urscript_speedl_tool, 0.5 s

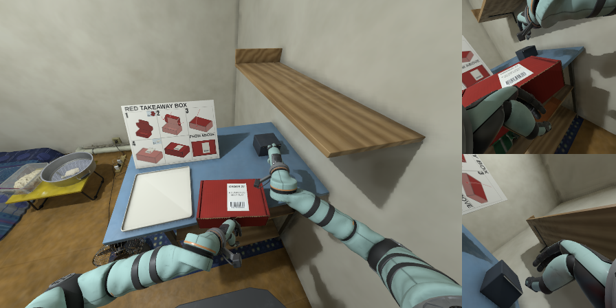R 172 430 472, 11 64 76, -2 -76 64, 21, tips 13 23 105, 18 56 105, 4 56 106. L 35 556 189, 42 90 -7, -16 0 -99, 14, tips 12 -26 104, 18 -53 105, 3 -53 105. Base. Head -11 36. Camera 1387, 1 68 74, 100 -2 0

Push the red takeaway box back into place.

speedl(in_tool([0.000, 0.000, 0.000, 0.00, 0.00, 0.00]), a=5) # right
rq_move(189) # right
set_thumb([0.000, 0.000, 0.000]) # right
set_index([0.000, 0.000, 0.000]) # right
set_middle([0.000, 0.000, 0.000]) # right
speedl(in_tool([-0.003, -0.083, 0.000, 0.00, 0.00, 0.00]), a=5) # left
rq_move(208) # left
set_thumb([0.000, 0.000, 0.000]) # left
set_index([0.000, 0.000, 0.000]) # left
set_middle([0.000, -0.001, 0.002]) # left
set_base([0.000, 0.000, 0.000])
set_head([0.00, 0.00])
